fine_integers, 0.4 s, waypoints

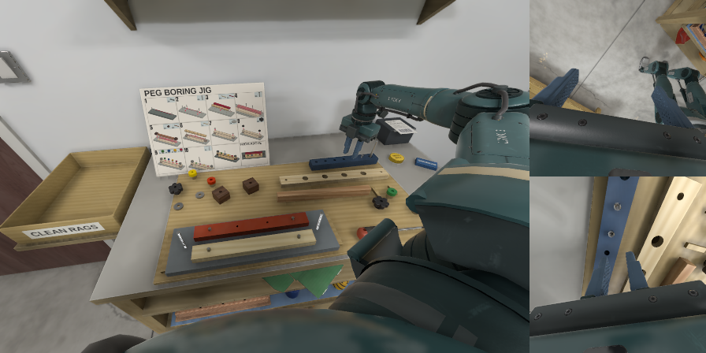R 401 -648 80, -1 0 -100, -100 -2 1, 25. L 271 514 289, 0 0 -100, 0 -100 0, 110. Base. Head -36 42. Camera 97 -49 500, 60 -44 -67, -59 -81 0
40107,-64772,7977,22370,-22032,-139,2534,27091,51363,28895,31414,4,8,11000,0,0,0,-6261,7315

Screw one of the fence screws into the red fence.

40385,-68046,7981,22446,-21917,-98,2534,27106,51360,28880,31416,2,-1,11000,-59,-32,-3,-6253,7312
